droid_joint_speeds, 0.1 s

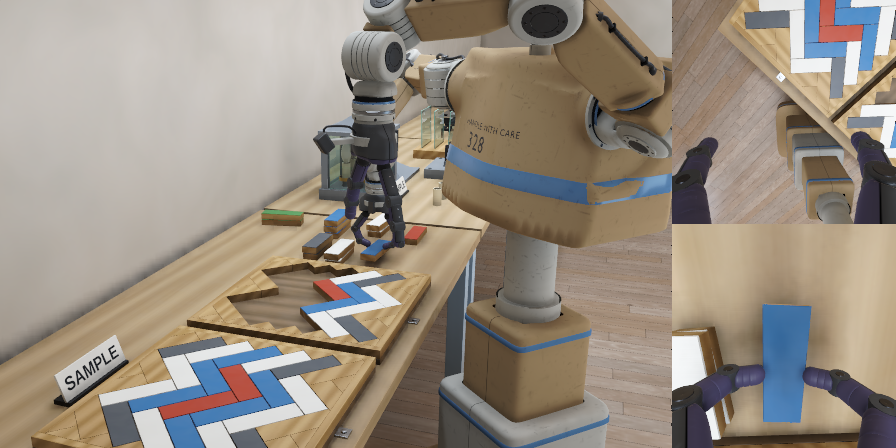R joints 82 111 -126 129 -51 -24 -31, 86 -487 33, 0 0 -100, -64 77 0, 32, tips 0 -25 131, 0 24 131. L joints 130 7 -125 76 -72 45 -115, 442 166 330, 0 0 -100, 0 -100 0, 126, tips 0 75 146, 0 -74 147. Torso joints 570. Base. Camera 911 1050 638, -40 -87 -30, -91 42 -1

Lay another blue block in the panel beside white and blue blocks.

[-0.02, 0.04, 0.16, 0.07, -0.14, 0.04, 0.08, 0.86, 0.000, 0.000, 0.000, 0.000, 0.000, 0.000, 0.00, -0.01, 0.00, -0.01, 0.00, 0.00, 0.00, 0.00, 0.000, 0.000, 0.000, 0.000, 0.000, 0.000, 0.000, -0.003, 0.001, 0.00]
